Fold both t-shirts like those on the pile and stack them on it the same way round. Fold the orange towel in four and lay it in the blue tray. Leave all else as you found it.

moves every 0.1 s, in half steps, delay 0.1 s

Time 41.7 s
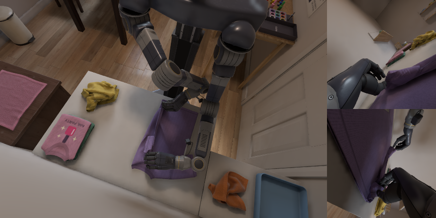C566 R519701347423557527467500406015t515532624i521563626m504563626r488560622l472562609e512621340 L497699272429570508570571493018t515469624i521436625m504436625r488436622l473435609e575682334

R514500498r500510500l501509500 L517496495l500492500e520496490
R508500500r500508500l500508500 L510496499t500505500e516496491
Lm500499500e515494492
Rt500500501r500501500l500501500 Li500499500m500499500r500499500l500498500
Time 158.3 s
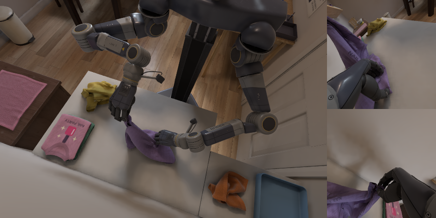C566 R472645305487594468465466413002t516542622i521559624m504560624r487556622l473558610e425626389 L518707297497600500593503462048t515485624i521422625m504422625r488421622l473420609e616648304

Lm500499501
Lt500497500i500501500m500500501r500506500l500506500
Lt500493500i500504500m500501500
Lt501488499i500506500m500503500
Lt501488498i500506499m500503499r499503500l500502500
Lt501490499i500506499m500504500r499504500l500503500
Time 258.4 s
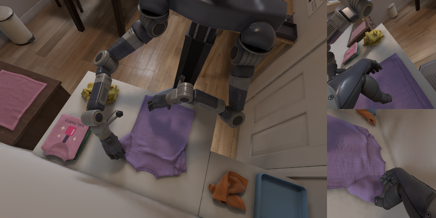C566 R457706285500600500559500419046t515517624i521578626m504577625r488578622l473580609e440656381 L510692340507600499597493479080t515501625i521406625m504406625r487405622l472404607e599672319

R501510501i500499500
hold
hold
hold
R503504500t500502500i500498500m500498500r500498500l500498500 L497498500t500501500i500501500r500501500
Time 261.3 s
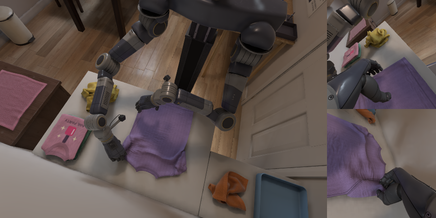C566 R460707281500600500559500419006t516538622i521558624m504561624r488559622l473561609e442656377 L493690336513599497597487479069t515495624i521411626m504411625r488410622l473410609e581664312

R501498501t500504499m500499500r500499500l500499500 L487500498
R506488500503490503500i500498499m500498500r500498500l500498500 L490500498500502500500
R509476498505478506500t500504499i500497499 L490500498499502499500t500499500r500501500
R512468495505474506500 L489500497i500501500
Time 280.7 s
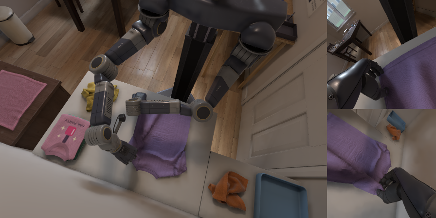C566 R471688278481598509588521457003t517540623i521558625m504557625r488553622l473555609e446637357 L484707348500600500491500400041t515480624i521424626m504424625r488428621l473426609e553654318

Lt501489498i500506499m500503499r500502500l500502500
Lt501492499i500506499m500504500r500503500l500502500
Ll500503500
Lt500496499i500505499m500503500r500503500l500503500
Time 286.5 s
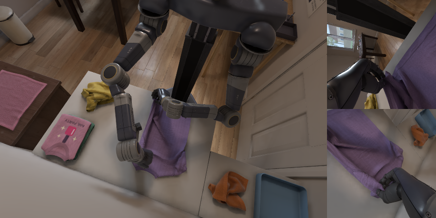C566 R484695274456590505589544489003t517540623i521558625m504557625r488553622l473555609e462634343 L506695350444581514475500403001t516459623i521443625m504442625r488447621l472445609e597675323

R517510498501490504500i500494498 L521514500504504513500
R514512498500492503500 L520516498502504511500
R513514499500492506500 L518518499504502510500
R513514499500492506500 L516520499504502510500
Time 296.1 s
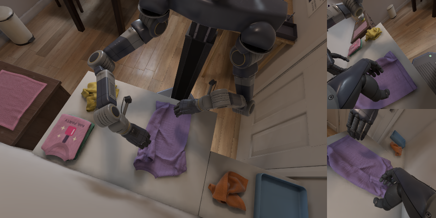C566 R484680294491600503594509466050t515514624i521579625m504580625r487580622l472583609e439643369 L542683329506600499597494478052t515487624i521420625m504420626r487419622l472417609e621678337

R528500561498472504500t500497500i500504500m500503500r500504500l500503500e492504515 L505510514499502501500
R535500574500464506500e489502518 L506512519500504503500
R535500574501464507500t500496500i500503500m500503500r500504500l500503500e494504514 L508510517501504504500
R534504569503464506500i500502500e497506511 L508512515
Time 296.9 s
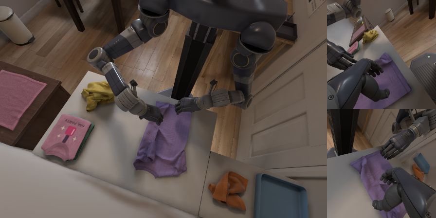C566 R496682322483598496597517516064t515507624i521586625m503587625r487587622l472590609e437646376 L544688335502600499596497474051t515486624i521420625m504420626r487420622l472417609e623682350

R527506559501464507500t500497500i500503500m501503500r500503500l500502499 L506516513503504503500t500499500i500501500m500501500l500501500
R526506558498464507500t500497500i500503500m501503500l500503499 L505516512503504503500
R524508556497466506500t500497500i500503500m500503500r500503500l500501500 L505518509500504503500
R523510558495466507500t500497500i500503500m500503500r500503500l500502499 L504518507500502503500
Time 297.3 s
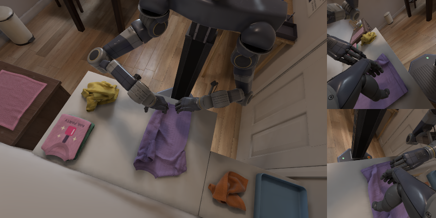C566 R502683334480597489588522541071t515504624i521590625m504590625r487590622l472593608e437646376 L545692337500600500596500471050t515485624i521421625m504420626r487420622l472418609e627681355

R524512559494466508500t500497500i500503500m500503500r500503500l500502499 L503518506
R526516558494466508500t500497500m500503500r500503500l500503499e502500496 L501518507
R526522558494466508500t500497500i499503500m500503500r500503500l499505498e503500494 L503520506
R523526555494466508500t500497500m500503500r500503500e506504495 L501520504
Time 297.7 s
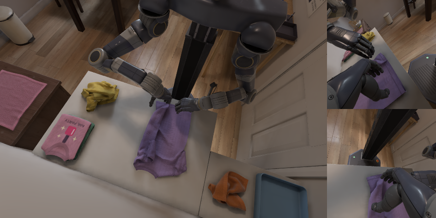C566 R507687346478595479573530561079t515500624i521594625m504594625r487594622l473594607e437647375 L545696338499600500596501471050t515485624i521421625m504420626r487420622l472418609e631679357

R522530553493466507500t500497500i500503500m500503500r500503500l500504498e507506493 L501518504
R519534548493466507500t500497500i500503500m500503500r500503500 L501518504e520488492
R517538542494466508500t500497500i500503500m500503500r500503500l500505498 L501518504e525482486
R511542533494466508500t500497500i500503500r500503500 L501518504e522482485
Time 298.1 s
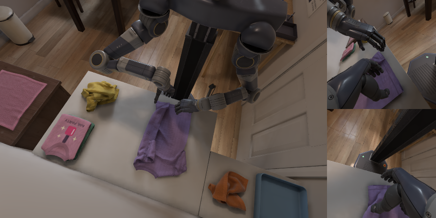C566 R511694356479592468553538576087t515496624i521598625m504598625r487598622l473596607e439648373 L545701339499600500596501471050t515485624i521421625m504420626r487420622l472418609e635677356

R509550524493470507500 L501520501e519486488
R506566516496482504500m500501500 L500520503e516486488
R504574510 L500518503e515486489
R501558507 L500518503
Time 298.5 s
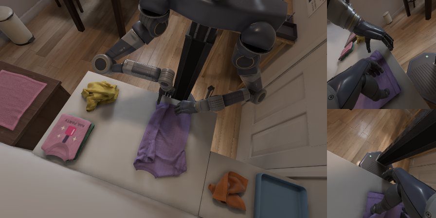C566 R512708359481591462540542581091t514494624i521600625m504599625r487600622l473599605e441651373 L545705339499600500596501471050t515485624i521421625m504420626r487420622l472418609e639674354

R500532506500500500500 L501516501
R504512513 L504510510
R509502522 L506504519t500501500e519484494
R510500526 L509502524e523478487
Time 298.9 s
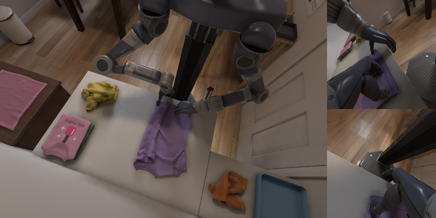C566 R513713362481590462540543581091t514493624i521600625m504599625r487600622l473599605e442653374 L545707341499600500596501471050t514485624i521421625m504421625r487420622l472418609e642671353

R509500527t501502501 L510502523e522478488
R510498529 L509502522e520478490
R510498529t501503501 L509502524t502500501e519478491
R509500527 L509502524e517480489
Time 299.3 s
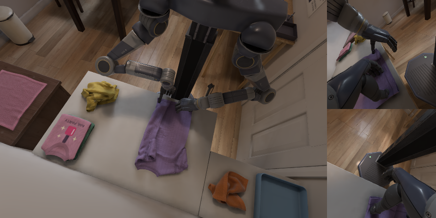C566 R515712368481590462540543581091t515493624i521600625m504599625r487600622l473599605e443654375 L547707345499600500596501471050t514486624i521421625m504421625r487420622l472418609e646667351

R509500527 L510502523e517480489
R510500529t500503500 L509504524i499500500m500500499e515480489
R509500527 L509504524t503500500e515480489
R509500527 L509504524e515480489
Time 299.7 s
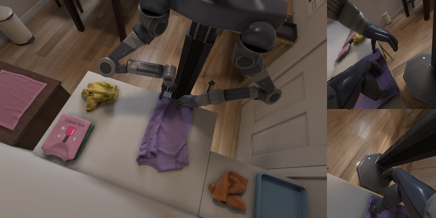C566 R517713373481590462540543581090t515494624i521600625m504599625r487600622l473599605e444656375 L549707350499600500596501471050t514486625i520421625m504421625r487420622l472418609e649662349

R510498526 L509500522e512480489
R505488517 L506490516m500500501e510480478
R503478506 L504474504i501500500e507478469
R509470492t500500501 L506446486500498503500t500499500e510474475
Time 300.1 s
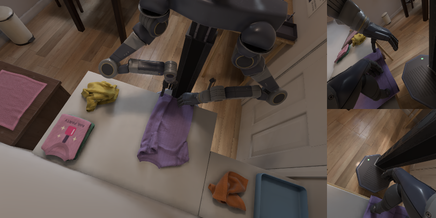C566 R518710377481591462540542581089t515496624i521600625m504599625r487600622l473599605e445657374 L550704352499600500596501471050t517486625i520421625m504421625r487420622l472418609e651658344

R516468482t500499500 L511426471501494504500t499500500e515474489
R528478477t500499500 L516430453501488504500e517474501
R536490478 L517446436501484501500t499500500e517476501
R539496478 L518464422500482500500e513480502
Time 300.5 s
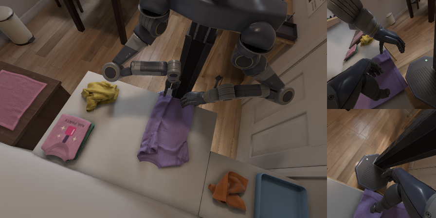C566 R524705372481591462540542581090t515495625i521600625m504599625r487600622l473599605e452660369 L553690342497600501598503478050t516486625i521421625m504421626r487420622l472418609e655652343

R539496478 L515478413500482500500t499499500r500501500e509486498
R541498479 L513486410500482500500
R539498481 L510490410500484500500
R539498481 L507492410500484500500
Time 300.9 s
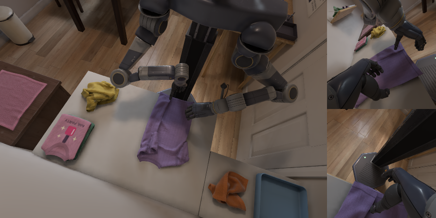C566 R532705367481591462540542581090t515495625i521600625m504599625r487600622l473599605e461663363 L556687322496600501600504491049t515485625i521421625m504421626r487421622l472418609e656650341

R539500481 L500492411497484500500t500499500i500501500m500501500l500501500
R539500481 L491494410497482500500
R539500481 L483498410500480500500r500501500
R539502481 L477504413500478497500e471494448
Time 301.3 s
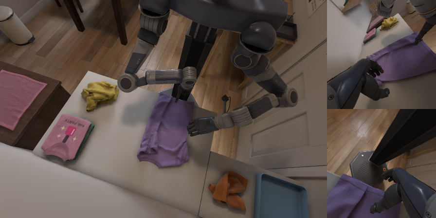C566 R541705363481591463540542581090t515495625i521600625m504599625r487600622l473599605e470664357 L555686302496600500600504505048t515484625i521422625m504422626r487421622l472419609e651650333

R538502479 L473510414499476496500i500501500m500501500l500501500e471492448
R539504481 L470516417499474499500e464496452
R539504481 L468520418499474499500t500498500
R540504482 L470526419497476497500t500499500
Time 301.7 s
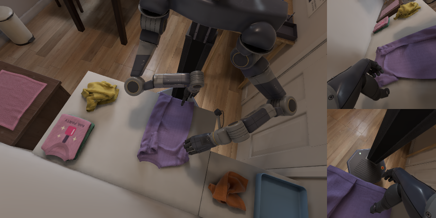C566 R550706358480591462540542581090t515495625i521600625m504599625r487600622l473599605e479663353 L549689283498600501597501523046t515484625i521422625m504422626r487422622l472420609e644649322

R536506483 L469528425497478497500
R522504491 L479518457499486499500
R506500497 L492504488
L500498503
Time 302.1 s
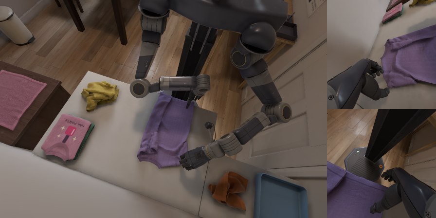C566 R555707355481591462540542581090t515495625i521600625m504599625r487600622l473599605e484662351 L545693272500600500594500534046t515483625i521422625m504422626r487422622l472420609e638649316

hold
R500500503
hold
R503502497500498500500 L494504500r500501500
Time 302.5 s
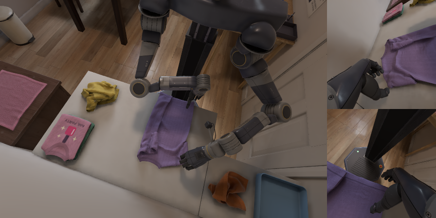C566 R556707355481591462540542581090t515495625i521600625m504599625r487600622l473599605e484663351 L545693272500600500594500534046t515483625i521422625m504422626r487422622l472420609e638650317

R509508489500494500500 L483514494
R511510482500494500500t500502500i500498500m500499500r500499500l499500500 L478520490i500501500m500501500l500501500
R507508478t500506501i500496501m500498500 L479524489500502500500
R500500476499498499500t499500500i500499500m500499500r500497500l500499501 L482528492t500499500i500501500r500501500e482504489
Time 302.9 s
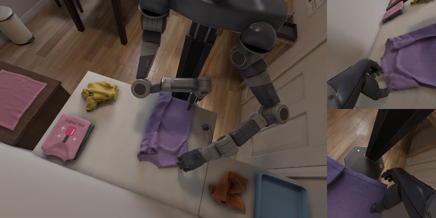C566 R557708351482591462537542583086t515497625i521598626m504599625r487600622l472598606e485662349 L542697270500600500594500533045t515483625i521423625m504423625r487422622l472421609e634651315

R494490478t500503500i500497500m500498500 L487530495
R492484483t500500499i500498500m500497500r500498500l500498501 L493530498
R493482490t500502499i500497500m500496500r500496500 L497532500
R496480493t500502500i500496500m500495500r500496500l500498501 L499528501
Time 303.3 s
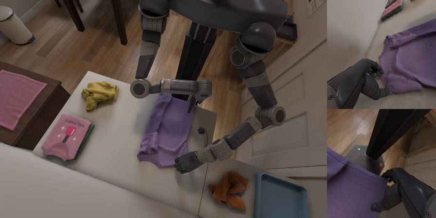C566 R556706347483591461537542583081t515499625i521595626m504595625r487596622l472596607e484660348 L540704269500600500595500533044t515483625i521423625m504423625r488423622l472421609e632653315

R497478497t500504500i500496500m500495500r500496500l500496502 L500522503
R497482500t500505500i500496500m500495500r500495500l500496502 L498512504
R499490501i500497500 L500504503500502500500
Rt500501500i500499500m500499500r500494500l500495501
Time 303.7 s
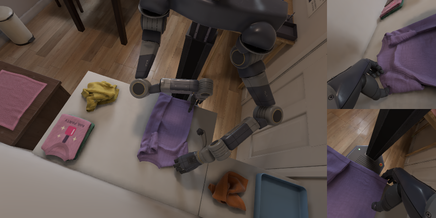C566 R556702346483591461537542583070t515504625i521589626m504589625r487590622l473591609e484659347 L540707269500600500595500532044t515483625i521424625m504423625r488423622l472421609e632655315

Rt500506500i500497500m500498500r500494500l500495501
Rt500501500i500499500m500499500r500496500l500498500
Rt500506500i500497500m500498500r500497500l499500499 Lt500500499
Rt500498500i500501500m499500500r500504500l499506499
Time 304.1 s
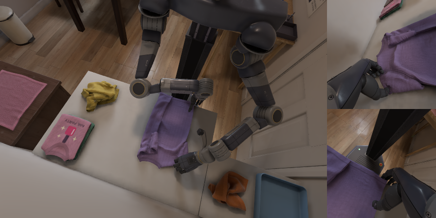C566 R556702346483591461537542583065t515507625i521587626m504588625r487584622l474583611e485659347 L540707269500600500595500532044t515483624i521424625m504423625r488423622l472421609e631655315

R499500501m500501500l499508498
Rm500501500l499506498 L500504503t499500500
Rl499504499
Lt499499500
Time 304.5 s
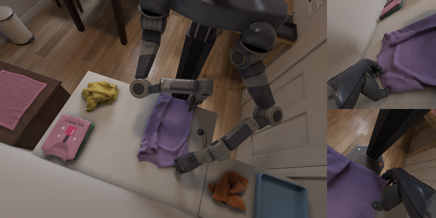C566 R556702346483591461537542583068t515505625i521589626m504589625r487589622l472591609e484659347 L540707269499600500595501532044t515483624i521424625m504424625r488423622l472421609e632655315

hold
Rt500503500i500497500m500496500r500497500l500497500 Lt500497501i500502500m500502500r500502500l500502500
Ri500499500m500499500r500495500l500495500 L499504501t500496500m500501500r500506500l500507500
R501498504t500508500i500497500m500498500r500495500l500496500 Lt500491499i500505499m500503499r500506500
R501500507t500504500i500496500m500495500r500496500l500497500 L497504503t501487498i500507499m500504499r500505500l500505500
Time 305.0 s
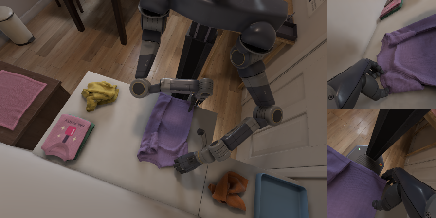C566 R556702346483591461537542583062t515509625i521587626m504587625r487584622l472586609e485659347 L540707269499600500595501532040t515480624i521426625m504425625r488428622l472426609e631655315

R501502507t500504500r500495500l500495500 L497504503
R502502509t500503500i500496500m500495500r500495500 Lt501493499i500505500m500503500r500503500l500503500
R502502509t500503500i500495500m500495500r500495500l500495500 Lt500495499i500505500m500503500r500503500l500503500
R502504509t500504500i500495500m500495500r500495500l500496500 L499502501m500503500r500503500l500504500
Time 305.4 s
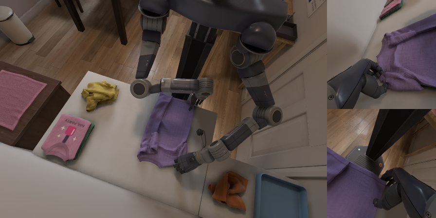C566 R557703348483591461537542583051t515514625i521581626m504580625r487578622l472580609e485659348 L539707269499600500595501532023t516469622i521432625m504430624r488432622l472430609e631655315

R502504509t500507500i500492500m500495500r500495500l500494500 Lt500496500i500504500m500503500r500503500
R502502509t500504500i500495500m500495500r500495500l500495500 L499502501t500497500i500504499m500503500r500503500l500503500
R502502509t500507500i500494500m500495500r500495500l500494500 Lt500497500i500504499m500503500r500503500l500503500
R502502509t500504500i500494500m500495500r500495500l500495500 L500502503t500497499i500504499m500503500r500503500l500503500
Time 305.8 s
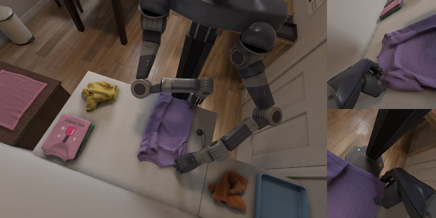C566 R557704349483591461537542583038t515520625i521573626m504573625r487572622l473573609e486660348 L539707268499600500595501532016t516466622i521436624m504434624r488436622l472434609e631655315

R502502509t500508500i500494500m500495500r500495500l500495500 L499502501t500497499r500503500
R501504510t500505500i500494500m500495500r500494500l500495500 Li500503500m500502500l500502500
R501504510t500505500i500494500m500495500r500494500l500495500 L499502501t500498500
R501502507t500505500i500494500m500495500r500495500l500495500 Lt500498500r500501500
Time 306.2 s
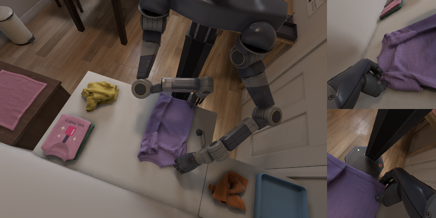C566 R558704351483591461537542583024t515527625i521565626m504567625r487565622l473567609e486660348 L538707268499600500595501532011t516464622i521438624m504437624r488439622l472437609e630655315

R503502506t500505500i500494500m500495500r500494500l500495500 L499502501t500497500i500502500m500501500r500502500l500501500
R501502507t500505500i500494500m500495500l500495500 Li500503500m500502500l500502500
R501502507t500505500i500494500m500495500r500494500l500495500 L499502501t500497499
R501502507t500506500i500493500m500494500r500494500l500495500 Lt500496499i500503500m500502500r500502500l500502500
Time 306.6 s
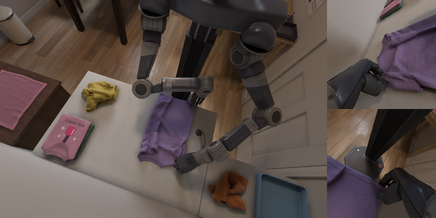C566 R559705352483591461537542583011t515533625i521558626m504560626r487558622l473560609e487661349 L538707268499600500595501532009t516463622i521440624m504438624r488441622l472439609e630655314

R501502507t500506500i500493500m500494500r500494500l500495500
Rt500506500i500493499m500494500r500494500l500495500 L500502503t500496499l500502500
Rt499506499i500493498m500494499r500494500l500495500 Lt500496499i499503499m500502500r500501500
Rt500508499m500494499r500495499l500495500 Lr500501500
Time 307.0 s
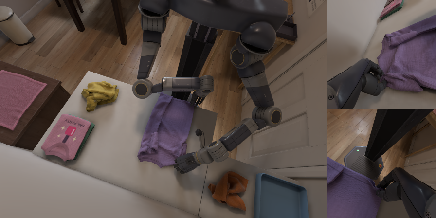C566 R559705353483591461537542583001t515537625i521553626m504554626r487550622l472554609e487661349 L538707268499600500595501532006t516462622i521441624m504440624r488442622l472441609e630655314

Rt500504499i500497499m500494499l500495500 Lr500501500
Rm500494499 L500502503t500496499r500501500l500501500
Rt500509497i500494498m500498498
Rt500514496i499491497m500498498 Li500503499m500501500
Rt501518494i499490496m501497497
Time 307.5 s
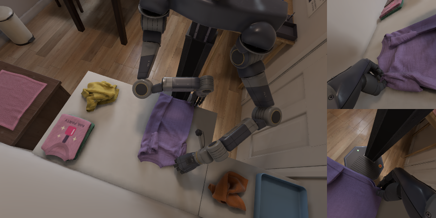C566 R559705353483591461537542583000t516537626i522553626m504551626r487547621l472549609e487661349 L538707268499600500595501532005t516461622i520441624m504441624r488444622l472442609e630655314

Rm501496498 Lt500496499
Lr500501500
Li500504500m500501500
hold
Re505518514 Lt500495499i500504499l501501500
Re511538533 Li500504499m500502500r500501500
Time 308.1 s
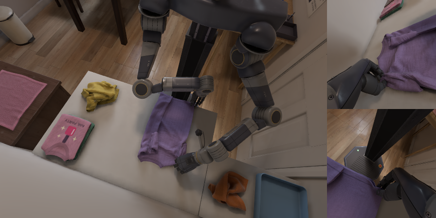C566 R559705353483591461537543583000t516538625i522553626m504552626r487547621l472549609e487663350 L538707268499600500595501532005t516461622i521442625m504441624r488445622l472442609e630655314

Re517546542 Ll500502500
R501500501e518544543 Lt500494498i500505499r500501500
Re521542543 Lm500502499r500501500
R499498501500504500500e517532536 L500502503500502497500t500493498l500501500
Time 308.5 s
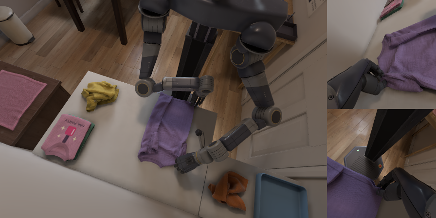C566 R559705353483591461537542583000t516538625i522553626m504552626r487547621l472549609e491672359 L538707268499600500595501532004t516461623i521442625m504442625r488446622l472444609e630655314

R497494503504516499500e502516520 L498496504500506494500r500501500
R496490504509528495500 L497488503500512494500
R494488503509534492500 L494484503502514493500i500505498m500502500
R494488503507534493500 L494482503502514493500i500506498r500501500
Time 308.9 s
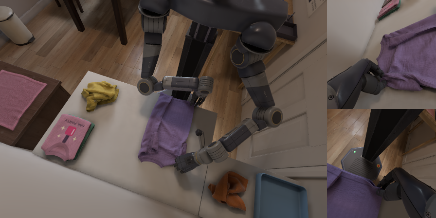C566 R558704353480593468550537578000t516538625i522553626m504552626r487547621l472549609e491676364 L538706268502600500597498526003t516461623i521442625m504443624r488447622l472445609e628652311

R494490503507532493500 L493480504502516493500t500493498l500501500
R496490504509532492500 L491480502502516493500m500502499
R493490504508532490500 L490482504500516492500
R490492504508532488500 L488484505500518492500m500503499e480474475
